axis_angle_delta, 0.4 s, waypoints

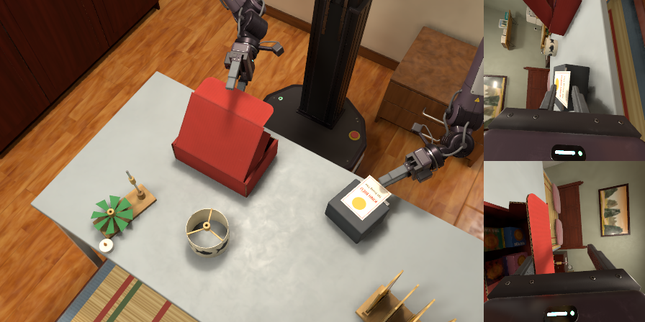R 497 -23 241, 93 32 -20, 21 0 98, 91. L 426 404 87, 78 -53 -33, -33 10 -94, 30. Base. Camera 1103 429 1205, -41 -29 -87, -55 83 -2

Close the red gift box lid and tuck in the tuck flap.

right position: 0.0 0.0 0.0; gripper: 9.2
left position: -3.5 -0.7 0.7; rotation: 0.73 -0.12 0.68 0.4
base: 0.0 0.1 0.0
